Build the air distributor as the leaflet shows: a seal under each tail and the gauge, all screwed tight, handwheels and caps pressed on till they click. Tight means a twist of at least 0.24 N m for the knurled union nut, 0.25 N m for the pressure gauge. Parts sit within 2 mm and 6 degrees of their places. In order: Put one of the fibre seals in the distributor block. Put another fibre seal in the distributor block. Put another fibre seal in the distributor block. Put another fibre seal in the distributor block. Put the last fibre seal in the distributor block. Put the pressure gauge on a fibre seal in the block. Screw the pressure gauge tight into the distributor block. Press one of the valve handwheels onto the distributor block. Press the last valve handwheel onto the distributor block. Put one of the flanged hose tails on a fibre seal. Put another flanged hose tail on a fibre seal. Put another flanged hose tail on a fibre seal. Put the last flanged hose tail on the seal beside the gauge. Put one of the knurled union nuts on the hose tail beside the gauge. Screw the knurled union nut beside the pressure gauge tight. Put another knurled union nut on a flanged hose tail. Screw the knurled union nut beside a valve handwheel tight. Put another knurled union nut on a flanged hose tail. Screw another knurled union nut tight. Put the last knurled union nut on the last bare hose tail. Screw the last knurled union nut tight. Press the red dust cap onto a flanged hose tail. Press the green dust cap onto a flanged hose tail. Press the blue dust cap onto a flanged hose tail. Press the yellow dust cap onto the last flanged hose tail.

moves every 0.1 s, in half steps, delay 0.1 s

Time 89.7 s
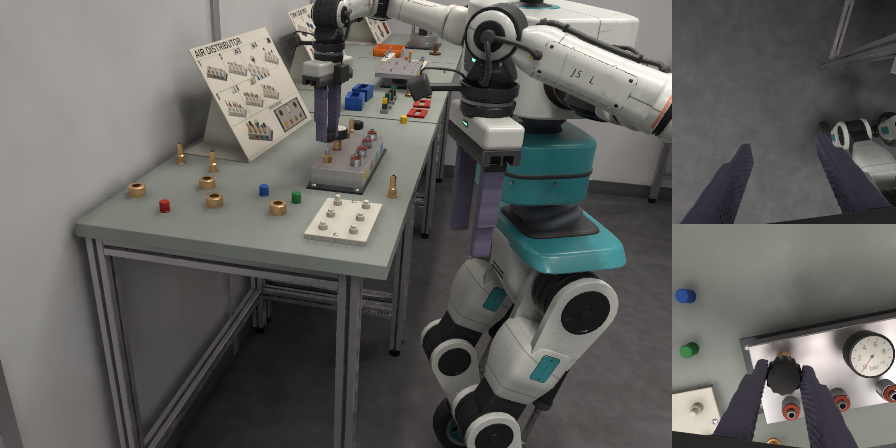C526 R497612587500600499555501583035e527544656 L546598435499600500485500599068e612554407

R500530500
R500530500
R500522500
R501520498e499498498
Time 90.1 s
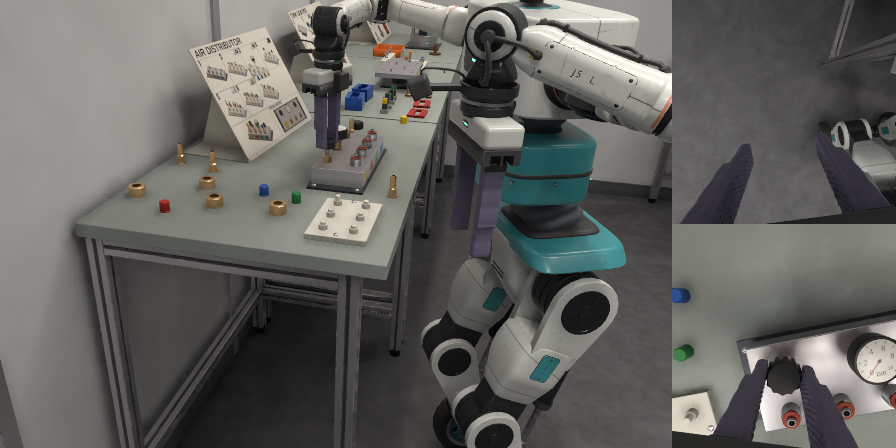C526 R497617587500600499555500583035e527546656 L546598435499600500485500599068e612554407

R500520500e499498498
R500520500e498508499
R500520500e498510499
R500520500
